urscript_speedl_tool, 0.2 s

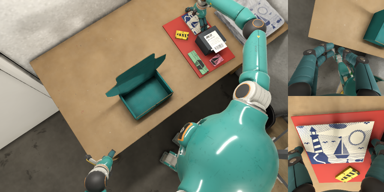R 308 1100 743, -1 100 0, 52 0 -86, 126, tips 0 -91 135, 12 90 136, -12 90 136. L -158 962 -32, 0 95 30, 60 -24 76, 10, tips 0 14 145, 12 -13 147, -12 -12 147. Base. Camera 1112, 0 97 25, 100 0 0

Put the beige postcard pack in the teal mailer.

speedl(in_tool([0.000, -0.002, -0.034, -0.02, 0.00, 0.00]), a=5) # right
rq_move(0) # right
set_thumb([0.000, 0.017, 0.015]) # right
set_index([0.000, -0.015, 0.013]) # right
set_middle([0.000, -0.024, 0.016]) # right
speedl(in_tool([0.000, 0.000, 0.000, 0.00, 0.00, 0.00]), a=5) # left
rq_move(235) # left
set_thumb([0.000, 0.000, 0.000]) # left
set_index([0.000, 0.000, 0.000]) # left
set_middle([0.000, 0.000, 0.000]) # left
set_base([0.000, 0.000, 0.00])
